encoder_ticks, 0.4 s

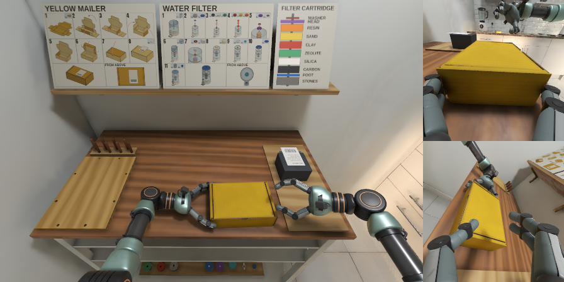R joints -1 38 93 108 -71 -39, 488 -234 1001, 31 90 -31, 71 0 70, 52, tips 0 -35 145, 12 34 146, -12 35 146. L joints 21 -1 55 79 -85 -14, 520 -7 902, 3 -98 -19, -100 -3 0, 126, tips 0 83 140, 12 -82 140, -12 -82 141. Torso joints 793. Base. Head 0 41. Camera 137 -3 1563, 75 0 -66, 0 -100 0
2040,2480,3109,3274,1243,1605,52,0,-35,145,12,34,146,-12,35,146,2288,2031,2668,2943,1083,1892,126,0,83,140,12,-82,140,-12,-82,141,793,0,0,2048,2048,2518

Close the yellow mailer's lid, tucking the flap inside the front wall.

2102,2556,3000,3330,1260,1271,34,0,-24,145,12,23,146,-12,24,146,2274,2057,2691,2977,1130,1909,126,0,66,147,12,-67,146,-12,-70,146,793,0,0,2048,2048,2518
